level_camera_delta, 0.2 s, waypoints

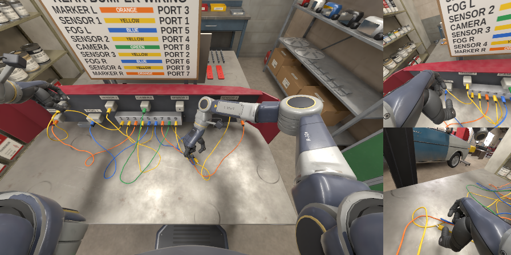R 23 576 283, 19 93 -32, -85 0 -52, 15, tips 17 26 106, 17 68 107, 6 43 74, -10 40 66, -21 39 59. L -446 332 363, 33 93 19, 50 0 -87, 15, tips 18 -26 106, 17 -69 107, 6 -44 74, -10 -41 66, -22 -40 59. Base. Head 0 52. Camera 1435, 0 79 61, 100 0 0

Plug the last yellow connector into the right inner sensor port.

R501551504500499501501t500500501i500500500m500500500r500500499l499500499 L501500500500499500500t500500500i500499500m500500499r500500499l500500500 B500499500 E499500
